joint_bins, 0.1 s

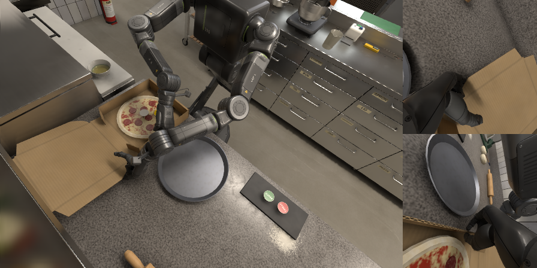R joints 78 -2 -91 75 42 -54 11, 532 167 56, 45 -17 -88, 35 94 -1, 0, tips 15 37 123, 17 58 124, 7 45 63, -10 43 56, -22 42 51. L joints 64 22 -51 46 64 -52 109, 731 180 49, 46 -79 -40, -32 -57 76, 54, tips 15 0 124, 15 -94 125, 6 -44 74, -10 -40 66, -21 -39 60. Torso joints 337. Base. Camera 756 532 765, -43 -30 -85, -71 69 12

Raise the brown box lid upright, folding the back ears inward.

131 130 130 131 131 126 126 67 128 123 128 128 134 128 128 128 130 128 128 129 128 128 129 128 128 128 128 128 128 128 142 128 128 128 128 128 128 128 128 128 128 128 128 128 128 128 128 128 128 128
